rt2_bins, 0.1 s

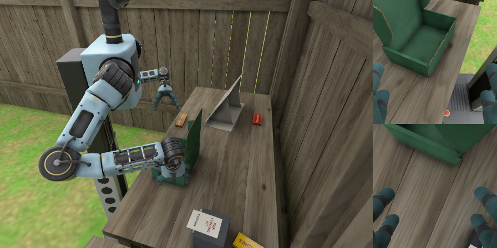R 240 -304 161, 0 34 -94, 100 -1 0, 90, tips 19 -54 131, 19 53 131, -19 53 131, -19 -53 131. L 232 186 214, 0 -81 -58, -100 0 0, 112, tips 19 66 131, 19 -66 131, -19 -66 131, -19 66 131. Base. Camera 230 -886 808, 9 83 -56, 99 -11 -1

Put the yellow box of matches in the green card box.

0 128 128 128 128 128 128 48 128 128 128 128 128 128 128 128 128 128 128 128 128 128 128 128 128 128 1 128 128 128 128 128 128 128 128 128 128 128 128 129 126 131
